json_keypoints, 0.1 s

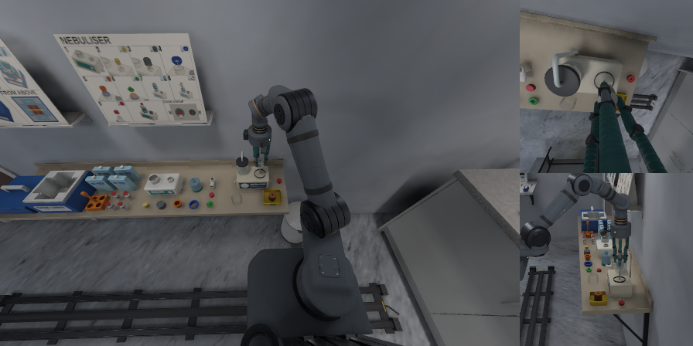R 601 149 186, 0 0 -100, 77 -64 0, 38. Camera 15 167 841, 61 -2 -79, -3 -100 0
{"arm": {"points": [601.0, 149.1, 306.1, 579.1, 167.6, 186.0, 623.6, 130.6, 186.1]}}

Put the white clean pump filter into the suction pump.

{"arm": {"points": [600.1, 148.2, 304.1, 580.0, 165.0, 184.0, 620.7, 131.3, 184.1]}}
